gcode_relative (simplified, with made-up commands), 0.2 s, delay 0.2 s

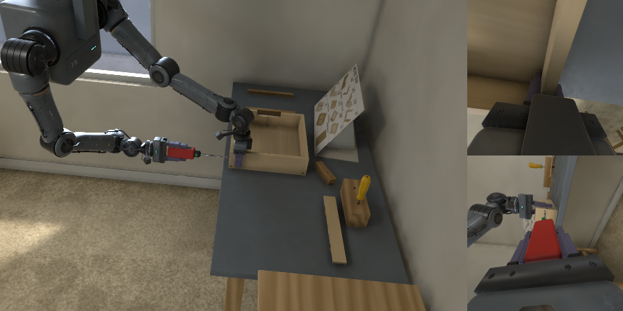R 427 91 49, 98 20 -1, 5 -28 -96, 46. L 648 129 32, -1 0 -100, 19 -98 0, 19. Base. Camera 901 -1323 1192, -15 78 -61, 97 25 8

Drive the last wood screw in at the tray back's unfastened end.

T1 G91 G1 X1.8 Y-1.1 Z0.2 A0.0 B0.0 C0.0 S36.2
T2 G91 G1 X0.0 Y0.0 Z0.0 A0.0 B0.0 C0.0 S0.2
